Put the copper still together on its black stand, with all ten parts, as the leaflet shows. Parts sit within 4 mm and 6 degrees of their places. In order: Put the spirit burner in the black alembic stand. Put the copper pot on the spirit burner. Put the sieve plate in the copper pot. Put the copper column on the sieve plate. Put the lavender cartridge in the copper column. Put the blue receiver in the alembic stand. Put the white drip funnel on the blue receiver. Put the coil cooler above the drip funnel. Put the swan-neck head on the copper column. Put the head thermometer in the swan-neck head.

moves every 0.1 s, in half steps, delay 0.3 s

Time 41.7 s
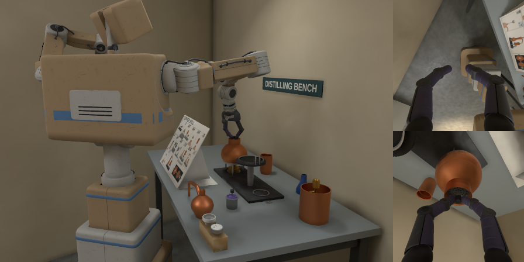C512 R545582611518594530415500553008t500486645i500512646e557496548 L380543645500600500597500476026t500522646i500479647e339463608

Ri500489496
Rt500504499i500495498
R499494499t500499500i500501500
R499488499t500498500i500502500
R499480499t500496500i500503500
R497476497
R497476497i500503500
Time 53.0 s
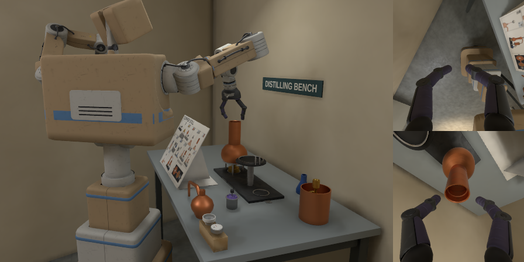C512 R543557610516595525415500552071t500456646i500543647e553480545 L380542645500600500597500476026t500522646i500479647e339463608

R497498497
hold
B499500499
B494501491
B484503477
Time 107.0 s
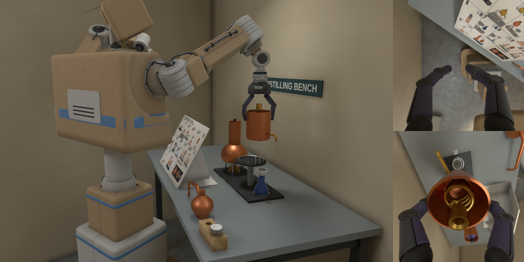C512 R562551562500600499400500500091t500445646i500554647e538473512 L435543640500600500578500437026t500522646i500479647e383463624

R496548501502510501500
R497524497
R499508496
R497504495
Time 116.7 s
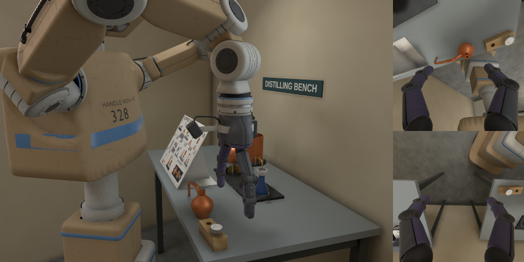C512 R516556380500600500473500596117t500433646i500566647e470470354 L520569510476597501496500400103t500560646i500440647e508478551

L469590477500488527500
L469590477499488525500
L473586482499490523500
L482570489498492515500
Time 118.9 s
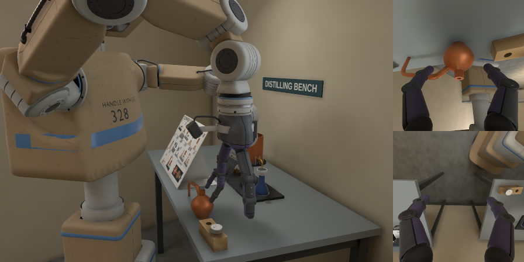C512 R516556380500600500473500596117t500433646i500566647e470470354 L510608503448585495510500400098t500557646i500443647e516510537

L477532499t500499500i500505500
L480526499t500497500i500505500
L483520499t500496500i500505500
L490512501t500496500i500505500
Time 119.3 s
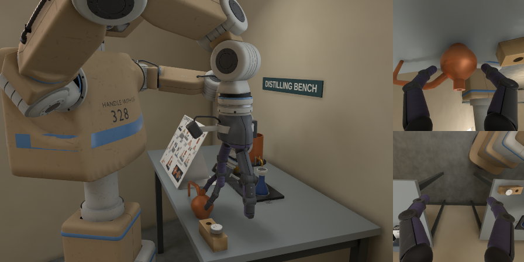C512 R516556380500600500473500596117t500433646i500566647e470470354 L506615502448585495510500400089t500554646i500449647e515515537

L496502501t500497500i500505500
Lt500497500i500500501
Lt500497500i500499500
Li500507500
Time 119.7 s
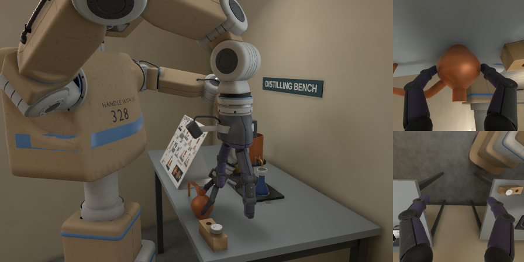C512 R516556380500600500473500596117t500433646i500566647e470470354 L504619502448585495510500400080t500550646i500453646e515519537

Lt500488500i500522498
Lt500479498i500534494
L497498503499500501500t500475497i500536492
Lt500473496i500537491
hold
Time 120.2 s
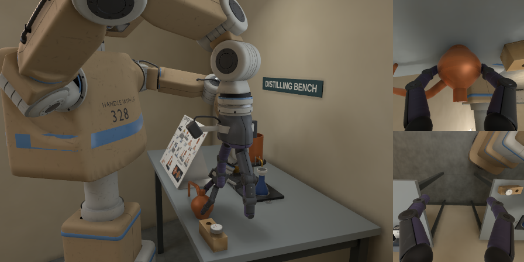C512 R516556380500600500473500596117t500433646i500566647e470470354 L504619502448585495510500400075t500548646i500456647e515519537

hold
hold
hold
L499496501
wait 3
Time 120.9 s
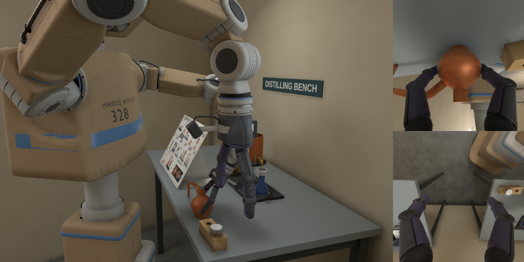C512 R516556380500600500473500596117t500433646i500566647e470470354 L503619502448585495510500400073t500547646i500457647e515519538

L499484501
L500466503500498500500
L507444505500488500500
L517424509500476500500
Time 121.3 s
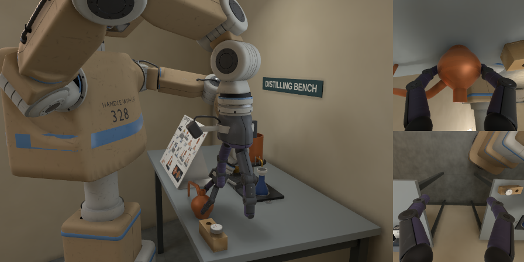C512 R516556380500600500473500596117t500433646i500566647e470470354 L503619502448585495510500400073t500547646i500457647e515519538

L525422515500468500500
L529426517500464500500
L532432517501462501500
L532438517501462501500
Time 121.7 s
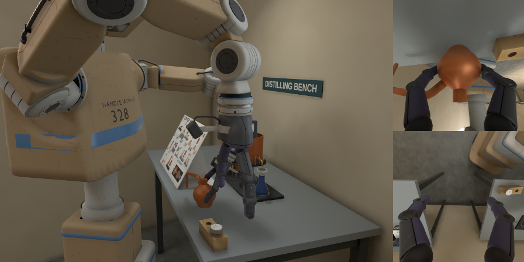C512 R516556380500600500473500596117t500433646i500566647e470470354 L506607503449585489521499402073t500547646i500457647e515513544

L535442517501462501500
L533446519500464500500
L533448516499464501500
L530450516499462501500
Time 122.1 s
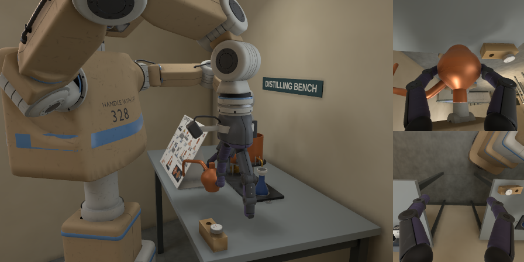C512 R516556380500600500473500596117t500433646i500566647e470470354 L513594507454585475547500412073t500547646i500457647e512505557

L530452516501462501500
L530452516501464501500
L530452516500464500500
L532452514500462500500
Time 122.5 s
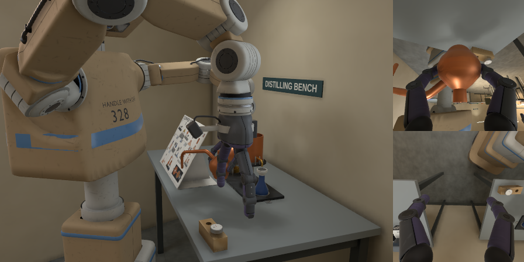C512 R516556380500600500473500596117t500433646i500566647e470470354 L520585509461585465566499425073t500547646i500457647e507502567

L530454516500462500500
L530454516500464500500
L530454516500464500500e484484515
L532454514501464501500e487482515
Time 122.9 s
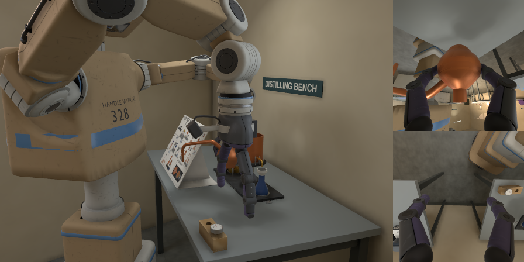C512 R516556380500600500473500596117t500433646i500566647e470470354 L528575513473585455586500448073t500547646i500457647e503499574

L535452514501462501500e488484511
L535452514500464500500e488488511
L536450516500464500500
L537448517500462500500
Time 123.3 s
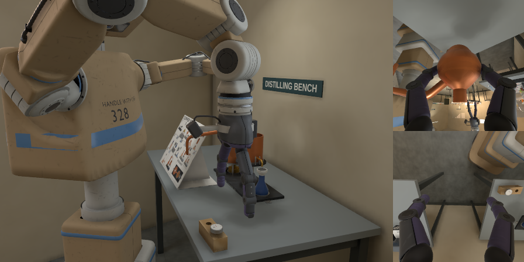C512 R516556381500600500473500596117t500433646i500566647e470470354 L535566516485585450596500472073t500547646i500457647e498496580

L540444518500462500500
L540444518500464500500
L543442518500464500500
L543444518500468500500
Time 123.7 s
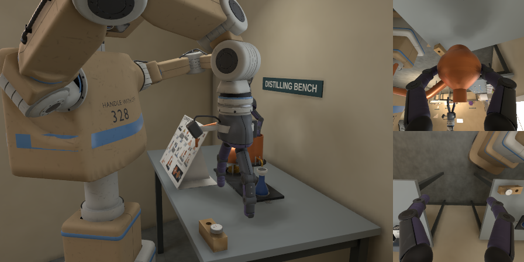C512 R516555381500600500473500596117t500433646i500566647e470470354 L544556520500585447600500499073t500547646i500457647e495494583

L535454514500476500500
L524466508500484500500
L508482503
hold
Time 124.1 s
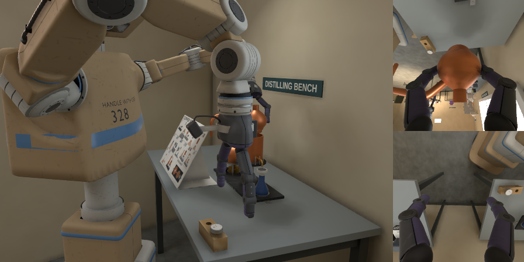C512 R516555381500600500473500596117t500433646i500566647e470470354 L554545524512585449597500523073t500547646i500457647e494490582

L497496500
hold
hold
hold
hold
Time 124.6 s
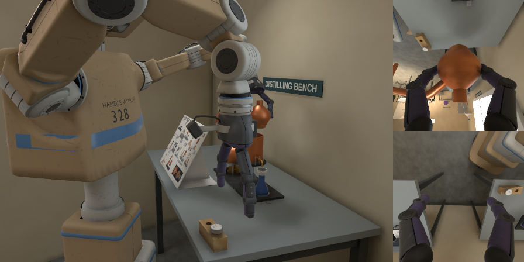C512 R516556381500600500473500596117t500433646i500566647e470470354 L556542525515585449596500528073t500547646i500457647e495488581

L494496497
hold
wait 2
B499503504
B498513515
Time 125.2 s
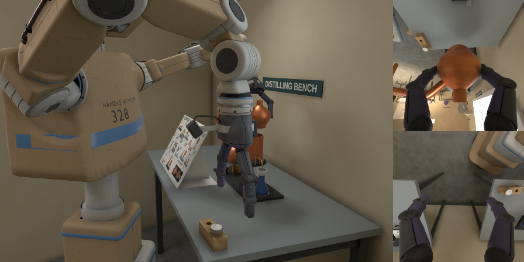C512 R516555381500600500473500596117t500433646i500566647e470470354 L556542525515585449596500528073t500547646i500457647e495488581

L496498501 B495528531
B492541546
L497500513 B489551557
B488554562
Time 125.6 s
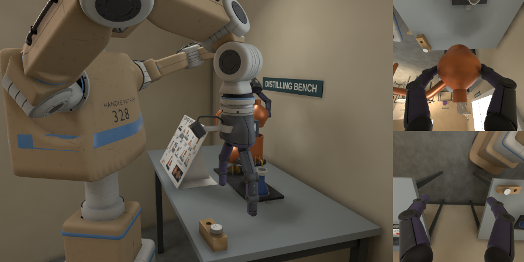C512 R518556385500600500471500596117t500433646i500566647e472470357 L554542530516585450595500530073t500547646i500457647e493488584

B488554561
B490547554
B492538544
B495524528
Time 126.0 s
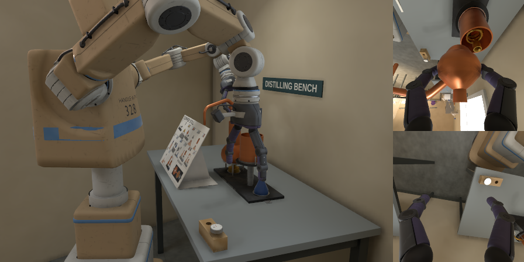C512 R528555424500600499455501589117t500433646i500566647e486470385 L540543574524585453589500545073t500547646i500457647e472488613

L498496492501500502500
hold
hold
hold
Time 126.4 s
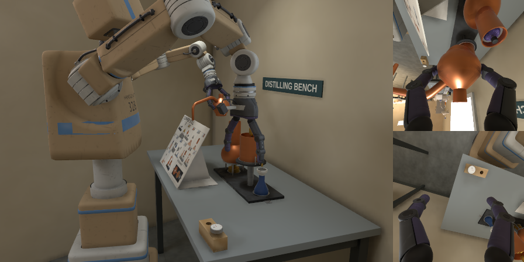C512 R530555449500600499446501584117t500433646i500566647e494471409 L526543599529585455584500555073t500547646i500457647e452488633

L494498507
hold
hold
hold
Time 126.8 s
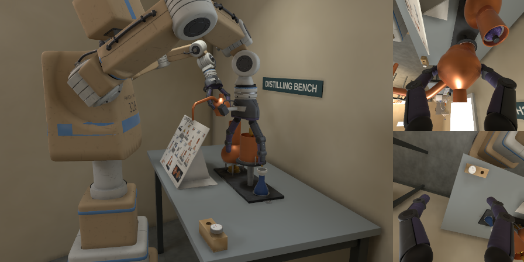C512 R531556448500600500446500584117t500433646i500566647e494471409 L527543598528585456584500554073t500547646i500457647e452488633

hold
hold
L497490499500496500500
L498482501500490500500
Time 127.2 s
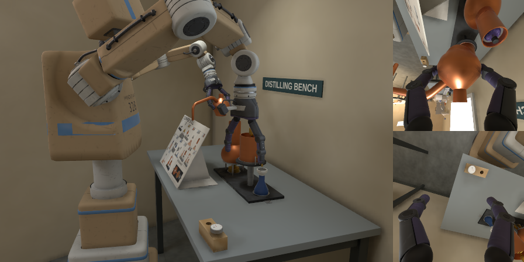C512 R531555448500600500446500584117t500433646i500566647e494470410 L527543598528585456584500554073t500547646i500457647e452488633

L504476505500480500500e493486499
L512474507500472500500e495484498
L517480512500466500500e499492498
L520488515500464500500e502500499
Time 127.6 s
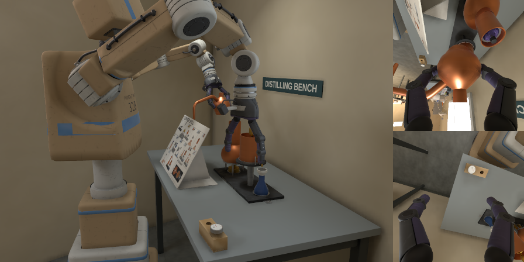C512 R531556448500600500446500584117t500433646i500566647e494470409 L527541598530585457581500559073t500547646i500457647e452488634

L521494517500462500500e504502498
L520496515500462500500e505502497
L519496513500462500500e506498495
L519498511500462500500e510500493
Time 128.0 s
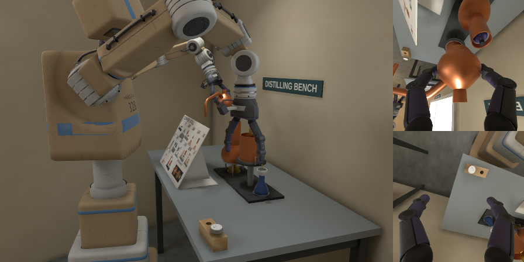C512 R531556448500600500446500584117t500433646i500566647e494470409 L532538602540585466564500576073t500547646i500457647e450486634

L519498511500464500500
L519500511500464500500
L521502512500464500500
L521504512500462500500
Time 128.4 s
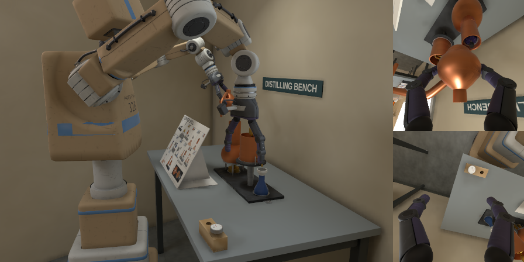C512 R531556448500600500446500584117t500433646i500566647e494471409 L536538605547585477544500590073t500547646i500457647e451486633

L521506512499462498500
L521510512499462498500
L518516509500466500500
L512522507500472500500
